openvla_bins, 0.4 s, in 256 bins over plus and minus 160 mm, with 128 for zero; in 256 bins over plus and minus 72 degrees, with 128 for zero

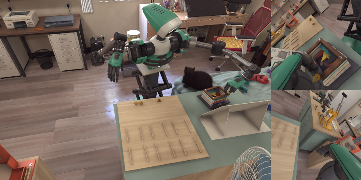R -100 -94 1039, 0 75 66, -27 64 -72, 96, tips 15 -12 123, 21 106 124, 4 106 125, -13 107 122, -28 104 102. L 684 14 1235, 0 75 66, 98 -13 16, 15, tips 18 -32 124, 24 -60 125, 6 -63 125, -10 -43 56, -22 -42 51. Base. Camera 925, 0 -75 -66

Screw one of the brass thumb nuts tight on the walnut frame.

128 128 128 128 128 128 255 128 128 128 128 128 128 128 128 128 128 128 128 128 128 128 128 128 128 128 129 128 55 131 138 130 128 122 129 128 122 130 128 128 128 128 128 128 128 128 128
